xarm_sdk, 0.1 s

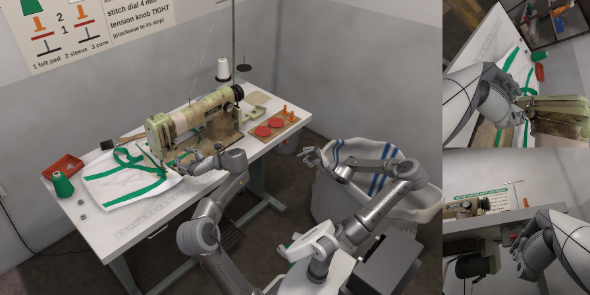R 486 -483 635, 78 60 -21, 52 -41 75, 0, tips 23 48 86, 19 52 134, 7 47 80, -11 44 71. L 667 76 890, 100 -1 0, -1 -85 53, 33, tips 15 -26 134, 26 -75 136, 7 -75 135, -11 -43 71. Base. Camera -171 599 1776, 57 -49 -66, -68 -73 -4
right.set_servo_cartesian([486.4, -482.8, 635.4, 105.6, -38.8, 117.6])
right.set_gripper_position(0)
right.move_thumb(22.6, 47.9, 86.5)
right.move_index(18.5, 51.8, 134.5)
right.move_middle(6.6, 46.8, 80.2)
right.move_ring(-10.6, 43.7, 71.3)
left.set_servo_cartesian([667.4, 75.9, 889.6, 90.5, -58.2, 89.1])
left.set_gripper_position(268)
left.move_thumb(14.5, -26.1, 134.3)
left.move_index(25.6, -74.7, 135.6)
left.move_middle(7.1, -75.2, 135.0)
left.move_ring(-10.8, -43.5, 71.4)
base.move(0.0, 0.0, 0.0)

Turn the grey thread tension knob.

right.set_servo_cartesian([486.3, -483.0, 635.3, 105.6, -38.8, 117.6])
right.move_thumb(22.8, 48.8, 87.0)
right.move_index(18.1, 51.7, 134.8)
right.move_middle(6.8, 47.2, 80.9)
right.move_ring(-10.6, 43.7, 71.2)
left.set_servo_cartesian([670.9, 75.8, 889.7, 90.6, -51.2, 89.0])
left.set_gripper_position(265)
left.move_thumb(14.6, -26.2, 134.6)
left.move_ring(-10.8, -43.3, 71.6)
base.move(-0.2, 0.0, 0.0)
